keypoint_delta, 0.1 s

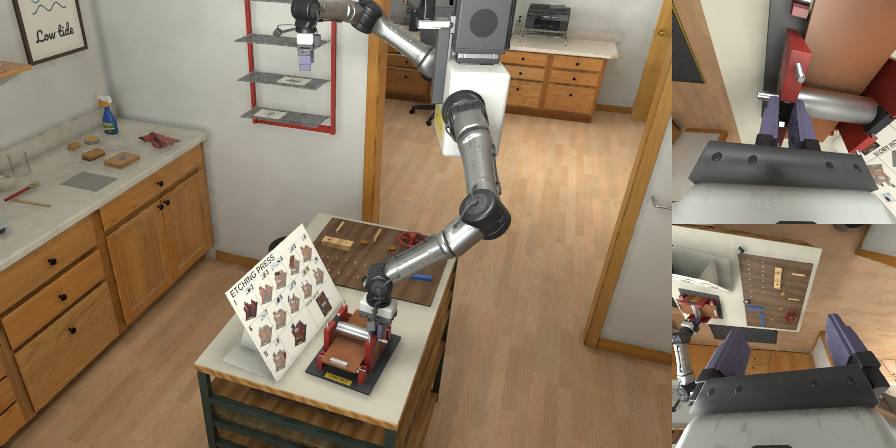R -95 496 1935, 0 100 0, 5 0 100, 94. L 127 1069 1240, 0 100 0, -90 0 43, 15. Base. Camera 1195, 0 50 86, 100 -1 0

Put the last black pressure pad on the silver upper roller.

R500500500 L500500500490500505510500495 B500500500
